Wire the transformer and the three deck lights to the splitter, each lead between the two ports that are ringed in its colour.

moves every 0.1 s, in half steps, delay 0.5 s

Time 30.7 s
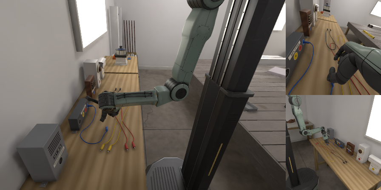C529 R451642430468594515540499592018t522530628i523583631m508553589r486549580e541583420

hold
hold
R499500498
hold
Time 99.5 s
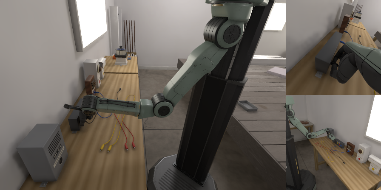C529 R413648428465594496491501600000t518544627i524567631m508554576r486551567e524602412

hold
hold
hold
hold
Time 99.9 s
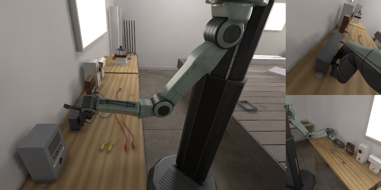C529 R413648427465594496491501600000t518544627i524568631m508554576r486551567e524602412

hold
R488500493
R501502497
R504502499
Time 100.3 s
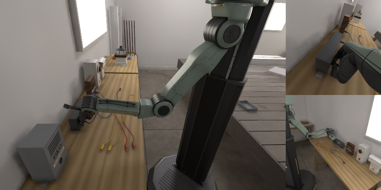C529 R413648427465594496491501600000t518544627i524568631m508554576r486551567e523602412

R506502501
hold
hold
R503502498
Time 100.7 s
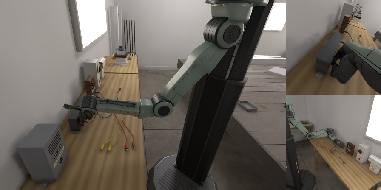C529 R413648428465593496490501600000t518544627i524567631m508554576r486551567e525603412

hold
Rt503514493i503485492
R500502500500500500500t499500500i500499500
Rt500499500i500501500
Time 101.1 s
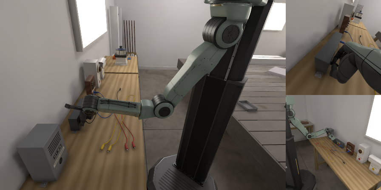C529 R413648428465593496490501599000t519544628i524567631m508554576r486551567e526603412

R500502500
R506496501t501500499i500501499
R516484502t501499500
R528476502t500495500i499505500m500500501r500500501
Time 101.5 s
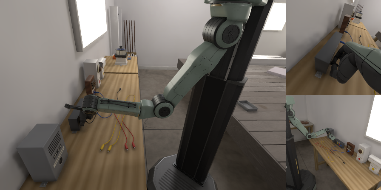C529 R413648428465593496490501599000t519543628i525567631m508554576r486551567e525603412

R543472502499500498500t502492500i499509499m500499506r500498506
R548476503m500500507r500499506
R543482502501500497500t502497500m500500507r500499506
R528490502t501500501m500500507r500499506
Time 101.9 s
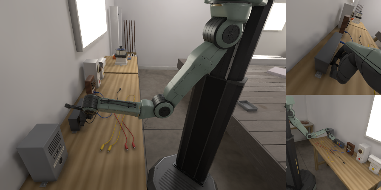C529 R414647428465594496490501599001t519542628i524569631m508554576r486551567e527604412

R511496502t501501501m500499506r500499506
R503500501m500499505r500499505
Rm500500502
Rm500500501
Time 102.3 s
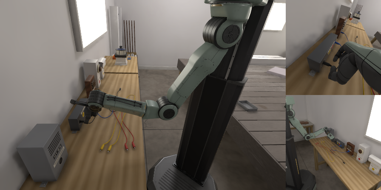C529 R423642429465594495490501599012t521534628i523577630m508554582r486550573e534608413

hold
hold
hold
hold
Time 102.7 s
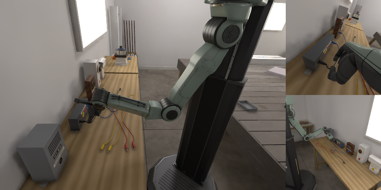C529 R426641429466594496490501599011t522535629i523578630m508553589r486549580e535608413

hold
hold
hold
hold
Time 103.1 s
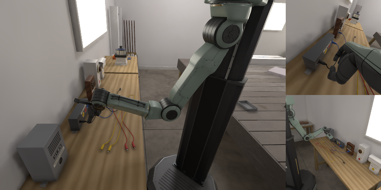C529 R426641429466594496490501599011t522535629i523578630m508553589r486549580e535608413

hold
hold
hold
hold
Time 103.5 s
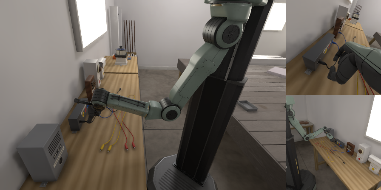C529 R426641429466594496490501599011t522535629i523578630m508553589r486549580e535608413

hold
hold
hold
hold
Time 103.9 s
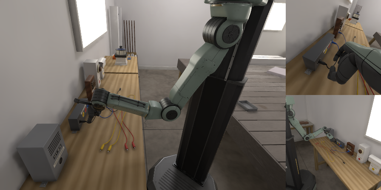C529 R426641429466594496490501599011t522535629i523578630m508553589r486549580e535608413

hold
hold
hold
hold
